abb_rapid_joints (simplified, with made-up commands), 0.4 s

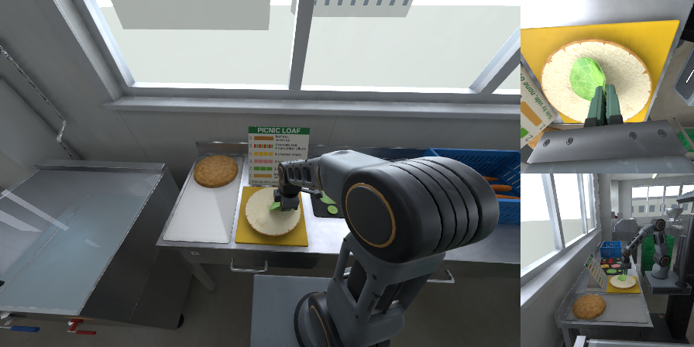R joints -15 7 127 0 45 98, 391 90 90, 1 0 -100, -99 -13 -1, 4. Torso joints 519. Base. Camera 20 170 648, 70 3 -72, 4 -100 0
MoveAbsJ [-15.3,7.2,127.4,0.0,44.6,97.7], v10, fine, tool0;
g_MoveTo 4.0;
Set_torso [518.6];
Set_base [0.0,0.0,0.0];

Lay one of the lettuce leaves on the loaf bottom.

MoveAbsJ [-16.1,5.6,135.8,0.0,37.9,98.5], v150, fine, tool0;
g_MoveTo 5.5;
Set_base [0.1,0.0,0.0];
